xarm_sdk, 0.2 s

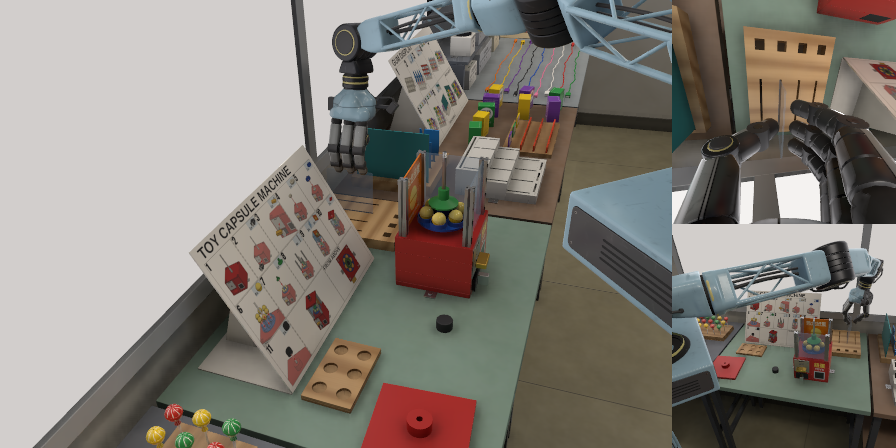R 909 247 150, -15 13 -98, -75 63 20, 13, tips 0 -19 176, 30 17 178, 0 17 178, -30 17 178. Camera -342 672 785, 82 -24 -52, -32 -94 -7
arm.set_servo_cartesian([908.6, 247.5, 150.4, 168.5, 0.2, -130.3])
arm.set_gripper_position(71)
arm.move_thumb(0.0, -18.8, 175.6)
arm.move_index(30.3, 16.8, 177.8)
arm.move_middle(0.0, 17.1, 177.9)
arm.move_ring(-30.3, 17.2, 178.2)

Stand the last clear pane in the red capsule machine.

arm.set_servo_cartesian([907.6, 248.3, 137.2, 168.5, 0.3, -130.4])
arm.set_gripper_position(70)
arm.move_thumb(0.0, -18.8, 175.7)
arm.move_index(30.3, 17.5, 177.9)
arm.move_middle(0.0, 17.0, 177.9)
arm.move_ring(-30.3, 17.9, 178.3)
